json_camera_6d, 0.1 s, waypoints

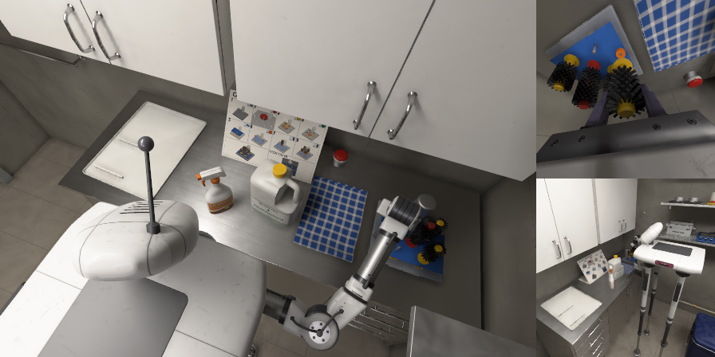R 408 125 987, 28 18 94, -82 -46 34, 51. Base. Camera 1124, 3 -53 -85
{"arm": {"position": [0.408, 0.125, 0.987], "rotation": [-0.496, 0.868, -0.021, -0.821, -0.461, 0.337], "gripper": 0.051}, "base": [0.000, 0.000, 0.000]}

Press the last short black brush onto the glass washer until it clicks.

{"arm": {"position": [0.472, 0.185, 1.017], "rotation": [-0.556, 0.816, -0.156, -0.817, -0.502, 0.285], "gripper": 0.040}, "base": [0.000, 0.000, 0.000]}
